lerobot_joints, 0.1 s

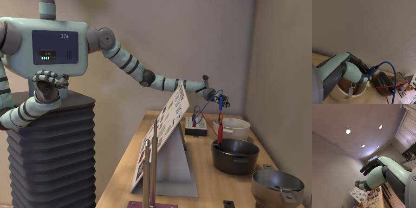R joints 4 -5 -15 117 -86 -37 151, 492 -177 316, 97 21 14, 11 -85 52, 26, tips 13 20 104, 18 59 106, 4 59 105. L joints 9 48 23 55 134 -63 27, 483 573 159, 59 -80 -11, -78 -60 19, 10, tips 12 -26 105, 18 -47 106, 4 -50 106. Torso joints 353. Base. Camera 1208 -490 438, -72 66 -23, 67 74 4
{"right_j1.pos": 4.1, "right_j2.pos": -5.4, "right_j3.pos": -14.8, "right_j4.pos": 116.5, "right_j5.pos": -85.9, "right_j6.pos": -36.9, "right_j7.pos": 151.1, "right_grip.pos": 32, "right_thumb_x.pos": 12.7, "right_thumb_y.pos": 20.0, "right_thumb_z.pos": 104.4, "right_index_x.pos": 18.2, "right_index_y.pos": 58.6, "right_index_z.pos": 105.7, "right_middle_x.pos": 3.6, "right_middle_y.pos": 58.8, "right_middle_z.pos": 104.9, "left_j1.pos": 9.4, "left_j2.pos": 47.9, "left_j3.pos": 22.7, "left_j4.pos": 54.8, "left_j5.pos": 134.2, "left_j6.pos": -63.1, "left_j7.pos": 26.7, "left_grip.pos": 12, "left_thumb_x.pos": 12.1, "left_thumb_y.pos": -26.2, "left_thumb_z.pos": 104.8, "left_index_x.pos": 18.0, "left_index_y.pos": -47.3, "left_index_z.pos": 105.7, "left_middle_x.pos": 3.7, "left_middle_y.pos": -50.0, "left_middle_z.pos": 105.5, "t1.pos": 353.1, "forward.pos": 0.0, "left.pos": 0.0, "turn_left.pos": 0.0}

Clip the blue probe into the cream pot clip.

{"right_j1.pos": 4.1, "right_j2.pos": -5.4, "right_j3.pos": -14.8, "right_j4.pos": 116.5, "right_j5.pos": -85.9, "right_j6.pos": -36.9, "right_j7.pos": 151.1, "right_grip.pos": 33, "right_thumb_x.pos": 12.6, "right_thumb_y.pos": 20.1, "right_thumb_z.pos": 104.4, "right_index_x.pos": 18.2, "right_index_y.pos": 58.5, "right_index_z.pos": 105.7, "right_middle_x.pos": 3.6, "right_middle_y.pos": 58.7, "right_middle_z.pos": 104.9, "left_j1.pos": 9.3, "left_j2.pos": 47.9, "left_j3.pos": 22.6, "left_j4.pos": 54.9, "left_j5.pos": 134.1, "left_j6.pos": -63.0, "left_j7.pos": 26.7, "left_grip.pos": 0, "left_thumb_x.pos": 12.7, "left_thumb_y.pos": -48.0, "left_thumb_z.pos": 96.9, "left_index_x.pos": 17.1, "left_index_y.pos": -33.8, "left_index_z.pos": 99.7, "left_middle_x.pos": 4.0, "left_middle_y.pos": -40.9, "left_middle_z.pos": 101.2, "t1.pos": 353.0, "forward.pos": 0.0, "left.pos": 0.0, "turn_left.pos": 0.0}
